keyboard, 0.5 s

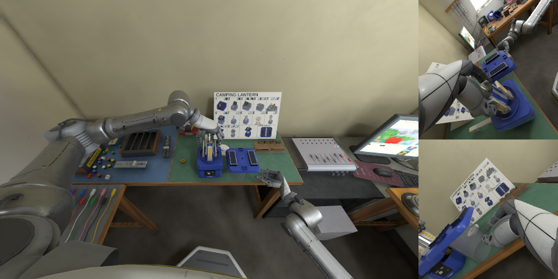R 244 612 352, -87 21 46, 47 0 88, 4, tips 16 36 134, 17 65 136, 7 47 80, -11 44 72. L 1 476 434, 1 100 1, -100 1 -6, 56, tips 13 -14 134, 26 -86 135, 7 -86 135, -11 -47 60. Base. Head 8 46. Camera 684, 0 72 69, 100 0 0

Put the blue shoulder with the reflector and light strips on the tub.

R> x1 L> a1 f10 w1 j1 x15
